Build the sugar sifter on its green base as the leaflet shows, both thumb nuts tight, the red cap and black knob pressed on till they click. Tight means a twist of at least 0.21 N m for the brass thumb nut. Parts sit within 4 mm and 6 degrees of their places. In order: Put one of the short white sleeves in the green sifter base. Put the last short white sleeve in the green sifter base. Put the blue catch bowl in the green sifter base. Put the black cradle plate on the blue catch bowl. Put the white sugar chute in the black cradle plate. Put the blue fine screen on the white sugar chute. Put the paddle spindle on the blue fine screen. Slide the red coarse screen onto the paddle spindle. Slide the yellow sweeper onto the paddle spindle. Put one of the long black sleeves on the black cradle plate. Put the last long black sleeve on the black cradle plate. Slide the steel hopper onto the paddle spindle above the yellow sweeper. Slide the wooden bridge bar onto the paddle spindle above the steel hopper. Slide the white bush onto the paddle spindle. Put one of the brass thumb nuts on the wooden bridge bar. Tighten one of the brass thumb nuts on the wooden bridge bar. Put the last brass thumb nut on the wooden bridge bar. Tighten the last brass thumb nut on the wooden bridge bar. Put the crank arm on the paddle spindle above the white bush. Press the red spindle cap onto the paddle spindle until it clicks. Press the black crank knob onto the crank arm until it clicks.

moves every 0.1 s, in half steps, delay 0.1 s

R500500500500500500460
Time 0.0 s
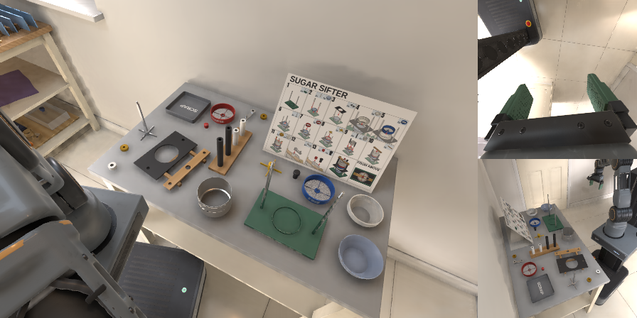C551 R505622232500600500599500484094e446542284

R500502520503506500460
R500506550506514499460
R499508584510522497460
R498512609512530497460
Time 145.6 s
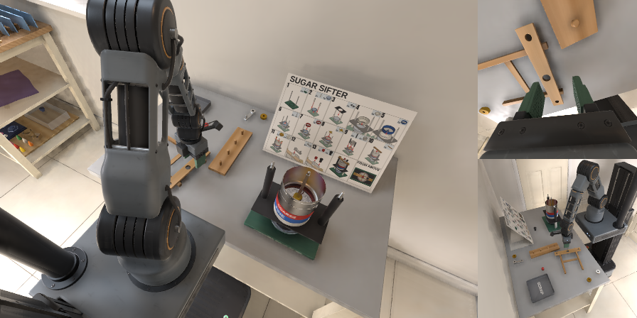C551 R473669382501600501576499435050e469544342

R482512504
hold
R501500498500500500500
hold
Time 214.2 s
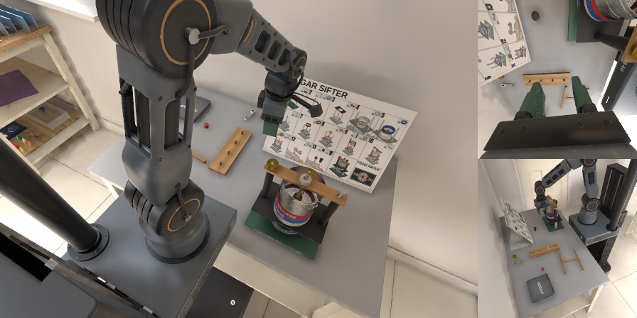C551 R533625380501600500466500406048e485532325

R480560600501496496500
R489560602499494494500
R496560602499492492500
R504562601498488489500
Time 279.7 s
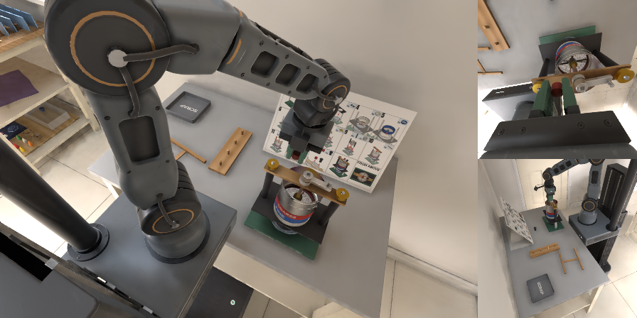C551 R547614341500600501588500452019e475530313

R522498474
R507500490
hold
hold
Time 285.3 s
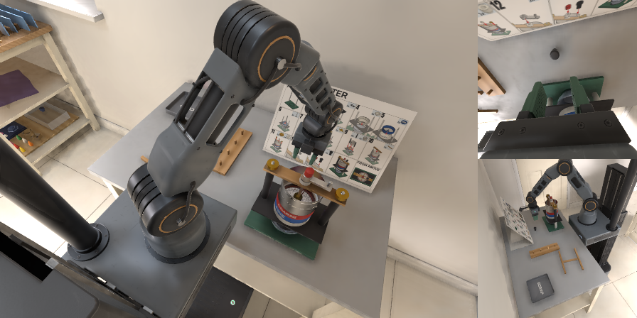C551 R564656376500600499589499454043e514548341

R504564511
R500534503
hold
hold
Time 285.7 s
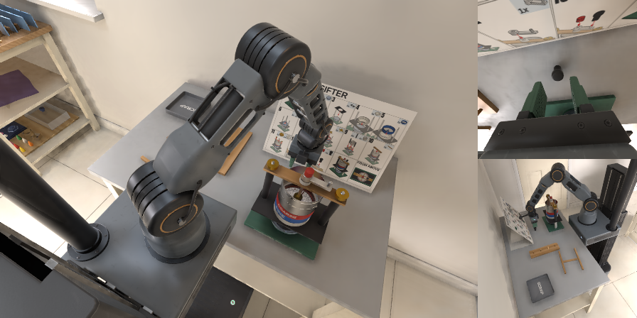C551 R565671379501600499589499455043e521557347

hold
R501528498
R501552498
R501556498
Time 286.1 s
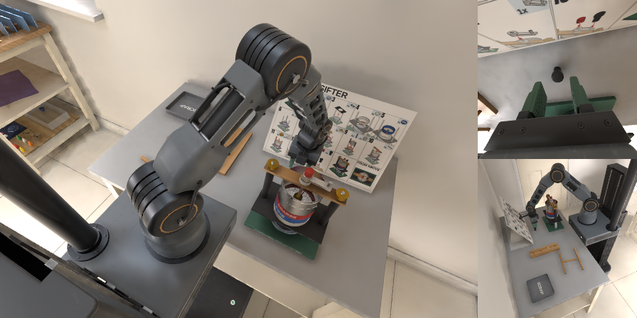C551 R565673379501600500589499455043e522558348

R498544499
R498526499
hold
hold
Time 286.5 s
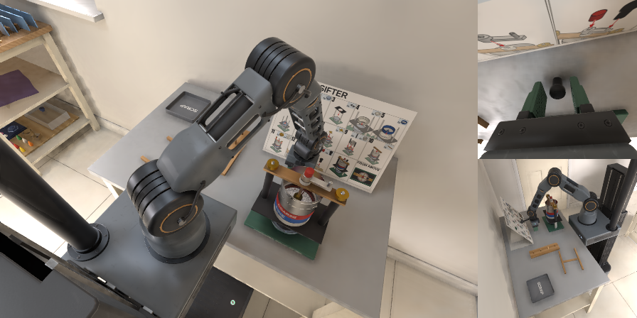C551 R565683379501600500589499455043e525564350

hold
R500500500500500500460
R500500500500500500460
R500500500500500500460
R500500500500500500464
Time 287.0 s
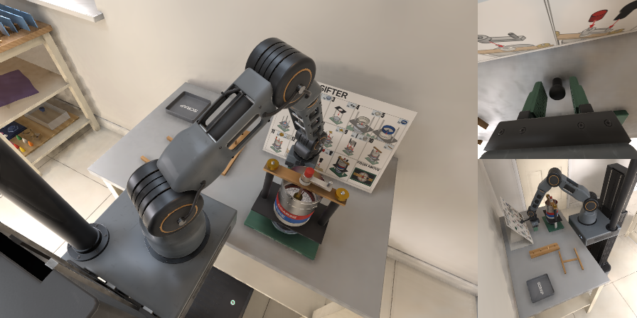C551 R565683379501600500589499455032e525564350

hold
hold
R500494500
R500474500
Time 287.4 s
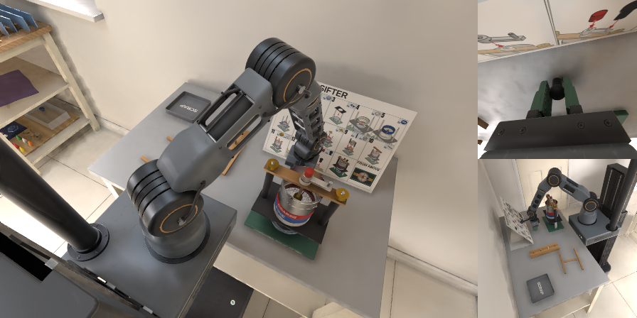C551 R565683379501600500589499455023e525564350

R500454500
R500450500
R500452500
R501440496
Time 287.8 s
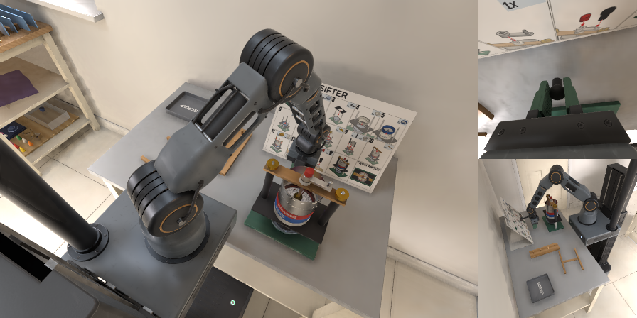C551 R565675379501600500589499455023e522559348

R500424490
R498410479
R498404469
R498404459
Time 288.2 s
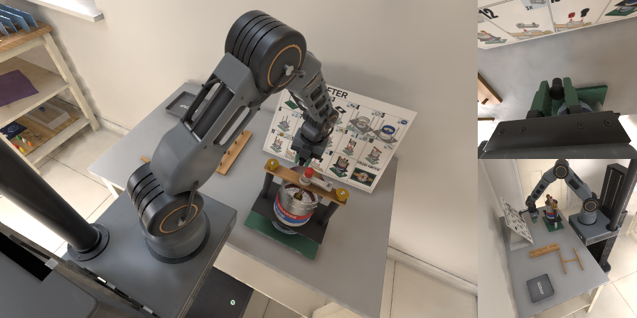C551 R565658377501600500589499455023e515549342

R499406452500502500500
R498410446
R497412440
R497416438499502502500
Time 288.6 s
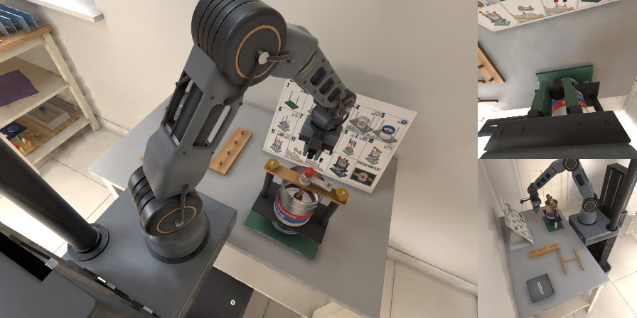C551 R564637366502600500589499454023e504539330

R498418433
R497424428
R494430421
R495446414499502502500
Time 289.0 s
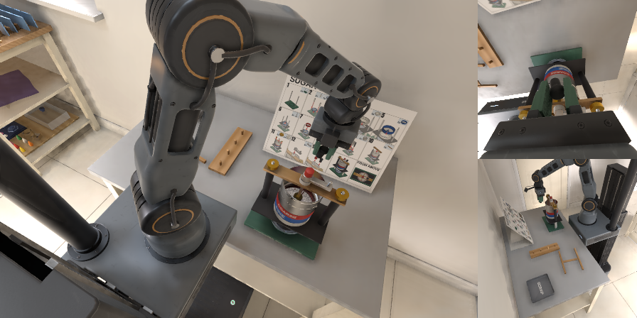C551 R564619351501600500588499453023e493533320

R497464410
R498486423
R498504446
R499508474
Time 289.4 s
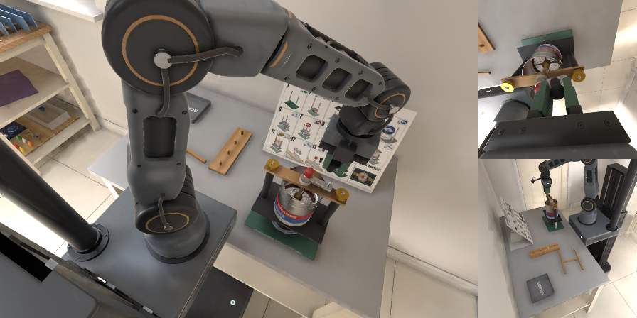C551 R562610333501600500588500452023e485531315

R500504493
hold
hold
R501502498500500497500
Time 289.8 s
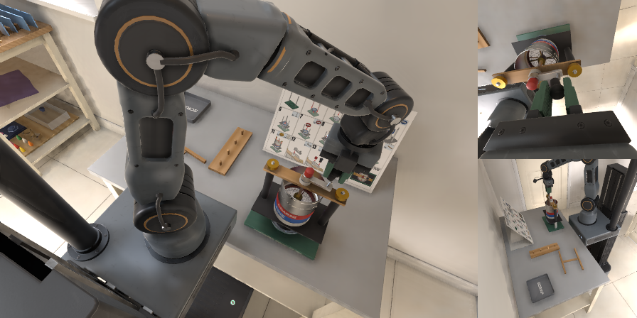C551 R562611329501600500588499452023e485531314

R502504497495500494500
R504504495492500491500
R505506494492500491500
R504508495493500492500
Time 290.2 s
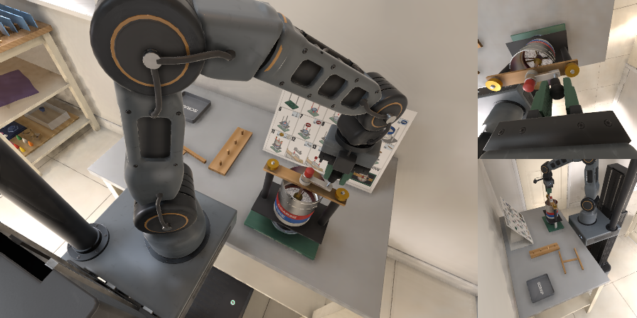C551 R563612328505600496588493453023e484531314

R501510498
R500510500
R497510500
R497510500
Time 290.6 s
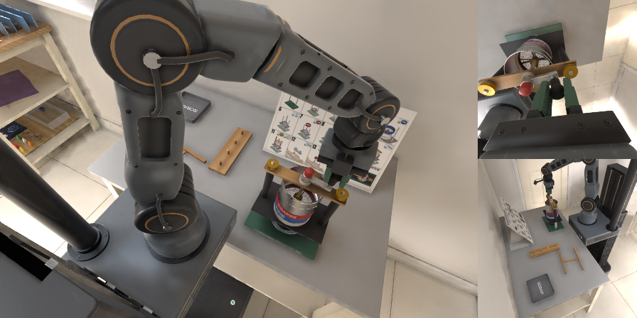C551 R563615328508599493588490453023e484531314

R500510500
R500512500
R500510500
R499510502
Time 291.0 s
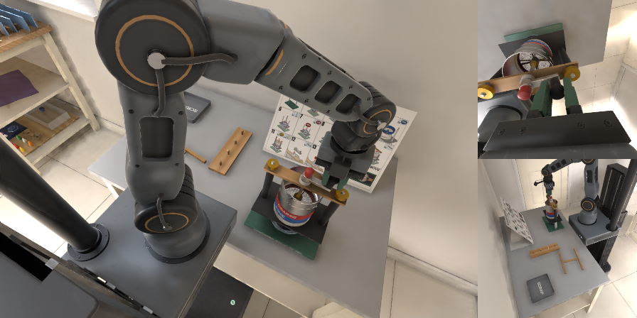C551 R563617328508599493588490453023e485531314

R499510502
R500510500
R498512499
R497516500
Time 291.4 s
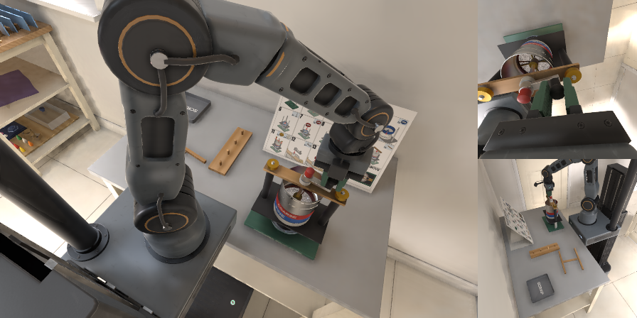C551 R563618328508599494588490453023e485531315

R497518500
R497522500
R497526500
R499498502
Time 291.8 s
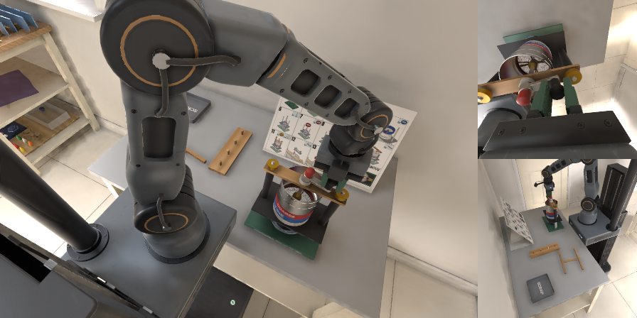C551 R563619328508599494588490453023e486531315

hold
hold
R498502499
hold
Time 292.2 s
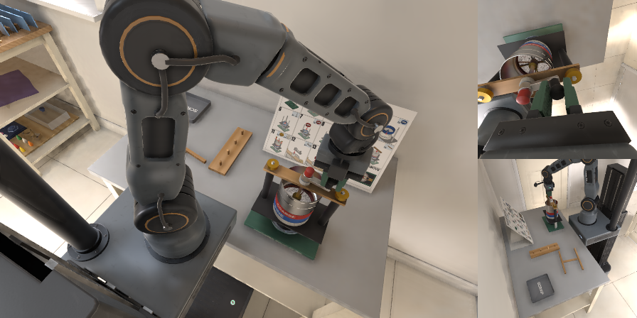C551 R563618328508599493587490453023e485531315

hold
R498502499501500498500
R498500499502500497500
R498500499502498497500
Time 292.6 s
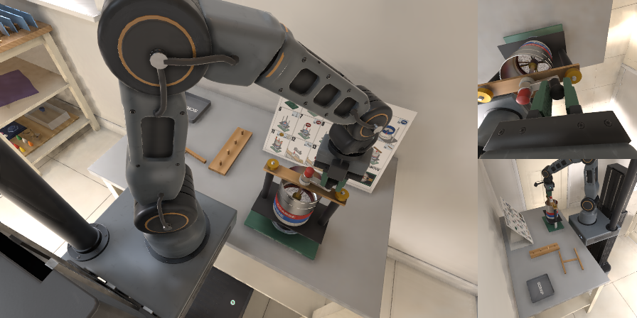C551 R563618328509599494587489453023e485531314

R500500500
R502500501500496497500
hold
R499500502496498495500
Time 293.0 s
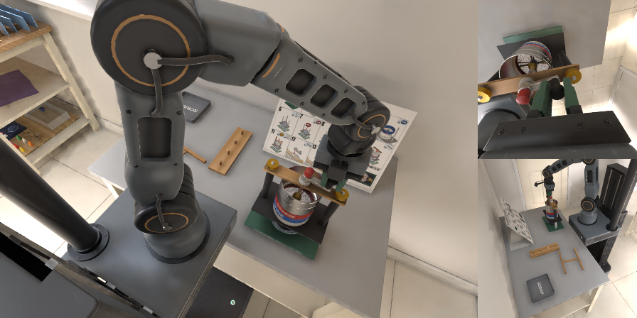C551 R563618328511599495588488455023e484531314

R499498502493500490500
R497498500496506489500
R495500496498510493500
R498502496498508496500
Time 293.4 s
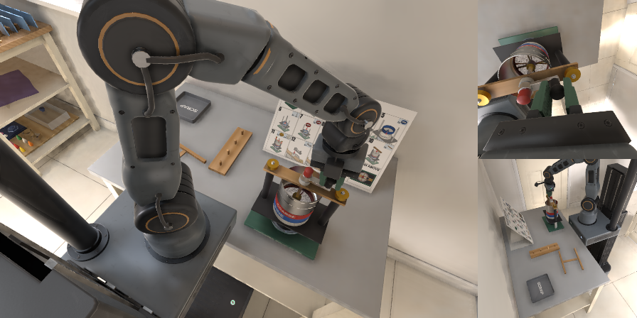C551 R562618328517598492586481453023e481531314

hold
hold
R500500500500500500500
hold
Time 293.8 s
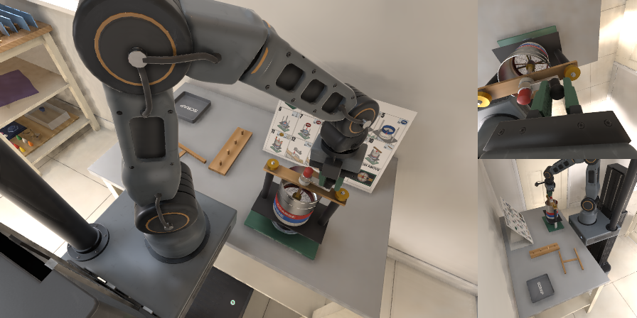C551 R562617328517598491585480451023e480531314

hold
hold
R500500500500500500514
hold
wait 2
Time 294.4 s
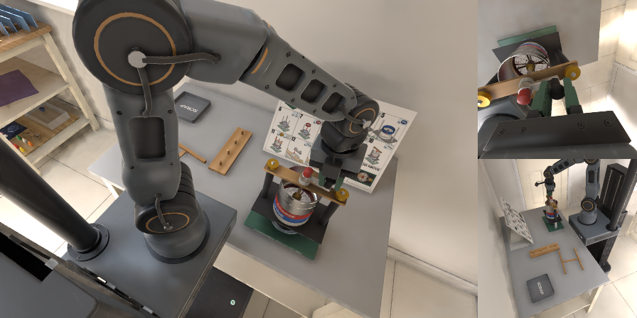C551 R562617328517598491585481451028e480531314

hold
hold
R500498500
R497480500
R491456498500500503500
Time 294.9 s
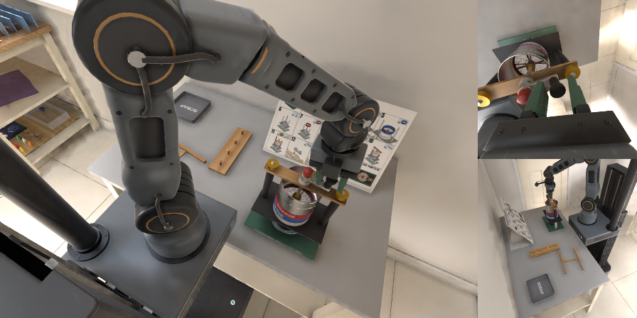C551 R562616328517598491585480451037e479530313

R466438495506500512500
R439432492513500522500
R436442492513500522500
R450458493510500517500
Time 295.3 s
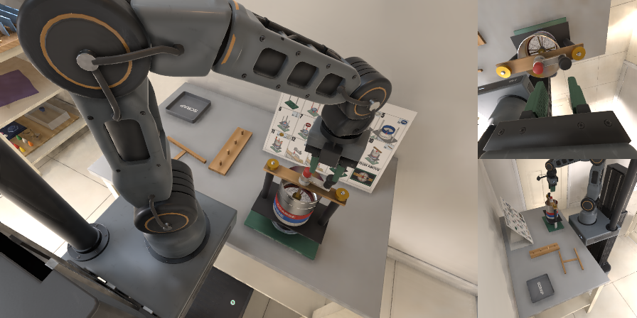C551 R553603327507600497586493450037e472530311

R474478498507500510500
R491492498
hold
R500502500499500502500
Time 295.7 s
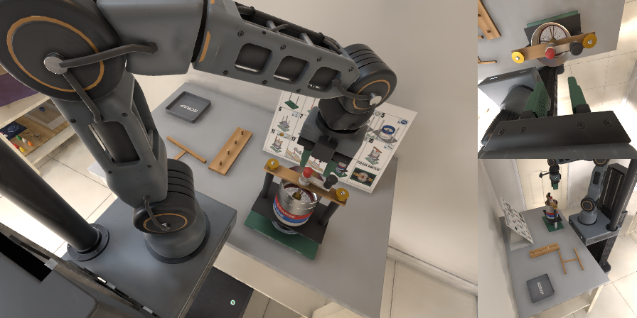C551 R547599326501600501586500450037e466531310

R502502501499500502503
R519514504500498503500
R541530506504498505500
R558542509504496508500
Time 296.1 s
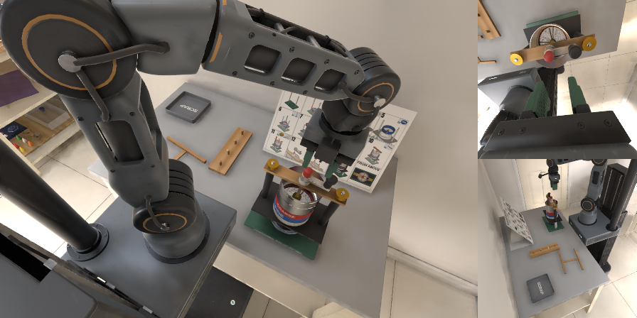C551 R552602327498600502587503451037e473530312

R562548511504496508500
R544550508502498504500
R520548503500498503500
R507542500
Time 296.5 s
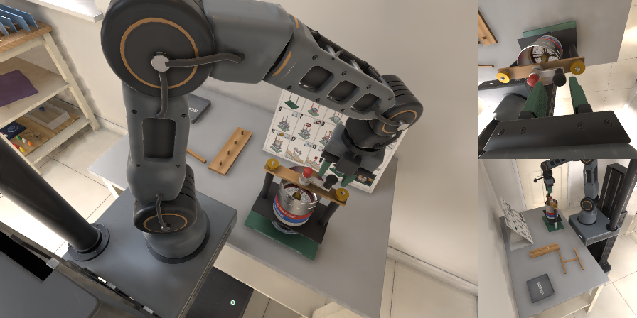C551 R561612328494600503588507453040e486531314

R503536500
R500524500
hold
hold
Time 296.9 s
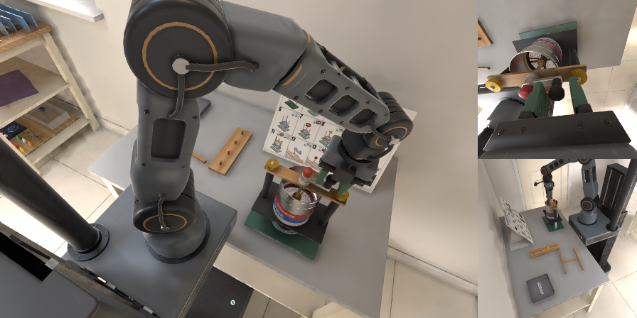C551 R562619328493600503588508453040e490532315

hold
R500500500500500500460
hold
hold
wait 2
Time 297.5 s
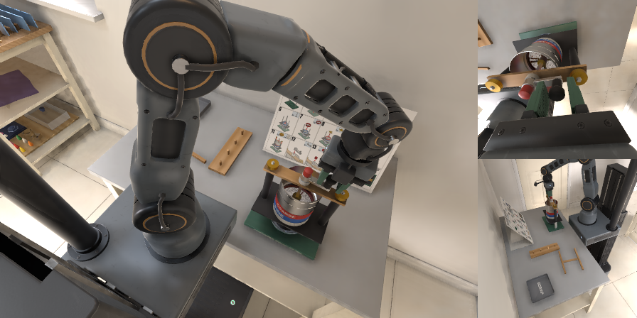C551 R562619328493600503588508453029e490532315

hold
hold
hold
hold
hold
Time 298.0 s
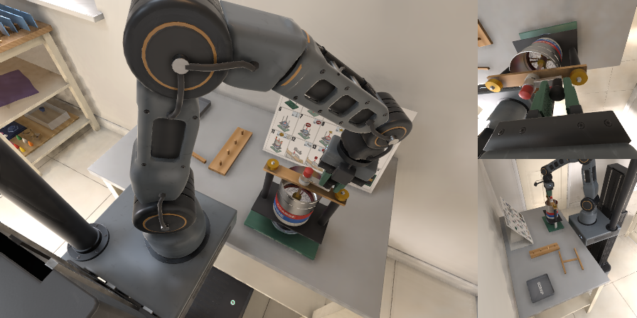C551 R562619328493600503588508453023e490532315

hold
R500496500494500491500
R499494502490500483500
R496490502490502480500
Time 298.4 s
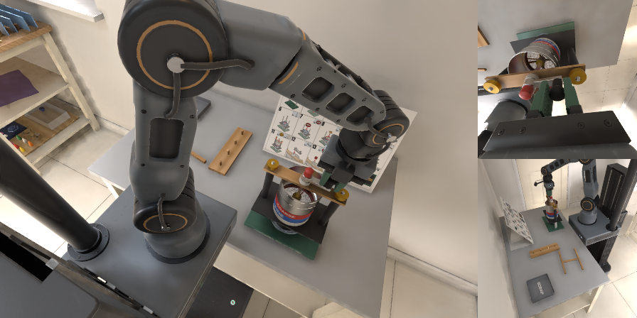C551 R562618328498600501588502453023e489532315

R496488502490504483500
R497494500493504490500
hold
R502506497505502506500
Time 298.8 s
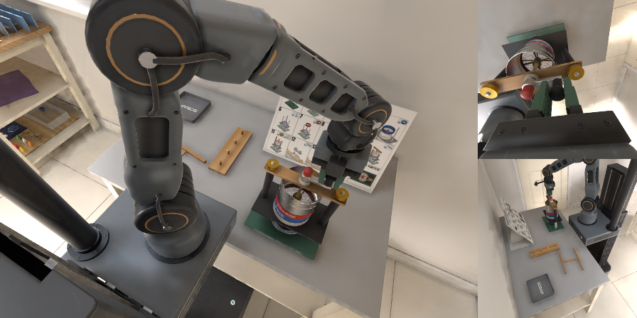C551 R561616329508600495587490451023e483531314

R502512497508500513500
R504510501506494512500
R504508505502490507500
R502504504502492501500
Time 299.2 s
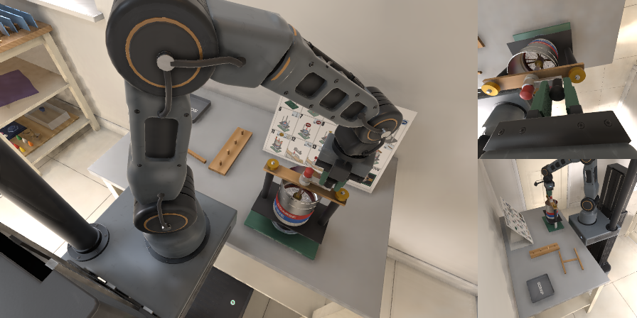C551 R562618329500600499588500453023e487531314

hold
hold
R500500500500500500500
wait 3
R500500500500500500514
hold
hold
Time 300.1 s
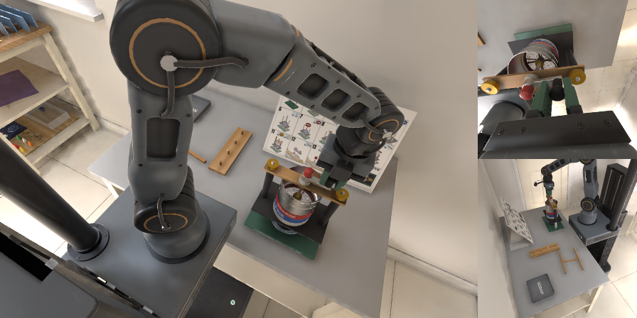C551 R562618329500600500589500455023e488532315

hold
hold
hold
R500498500
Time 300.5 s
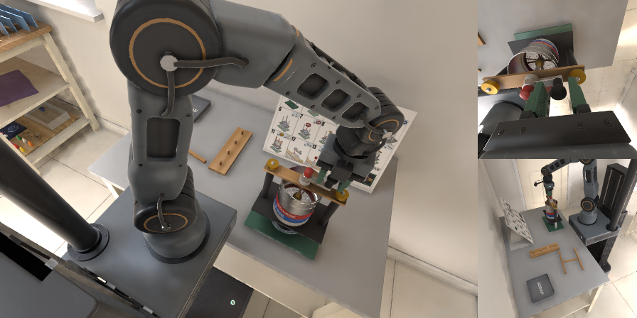C551 R562618329500600500589500455037e488532315

R497480500498500499500
R491456498
R466438495
R441432488
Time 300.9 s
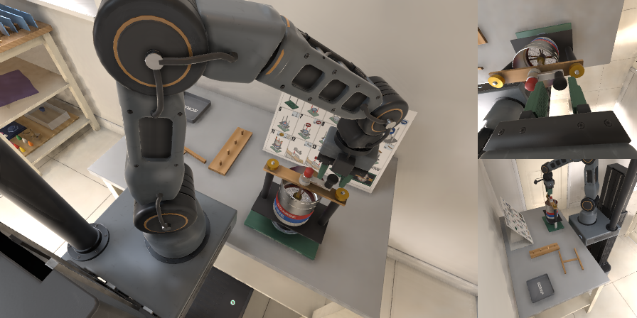C551 R560611329500600499589499455037e484531314

R440442487
R454458491502500501500
R475478496502500501500
R491492498
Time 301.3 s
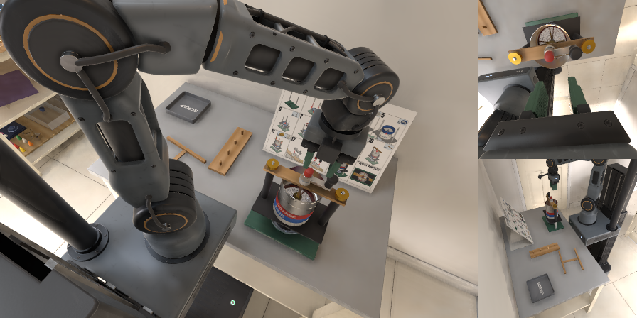C551 R549600326501600500589499455037e469530311

hold
hold
hold
hold
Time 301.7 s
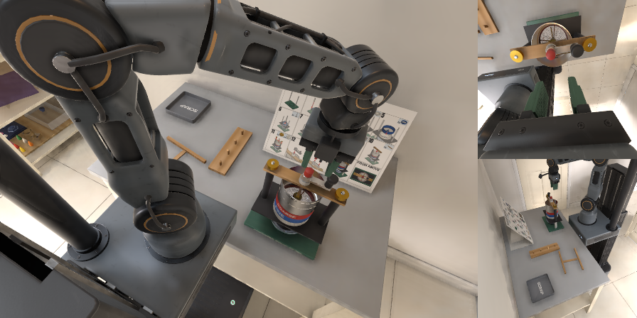C551 R548600326500600500589500455037e468530311

hold
hold
hold
hold
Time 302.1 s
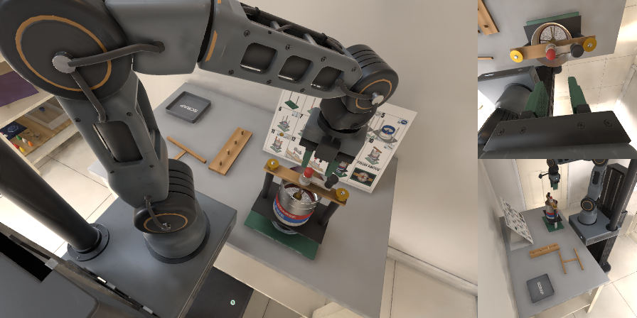C551 R548600326500600500589500455037e468530311

hold
hold
hold
hold
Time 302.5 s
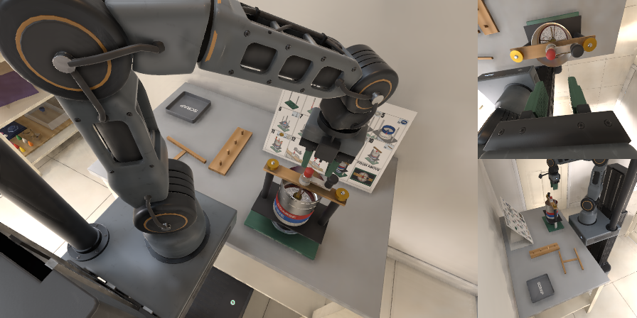C551 R548600326500600500589500455037e468530311

done
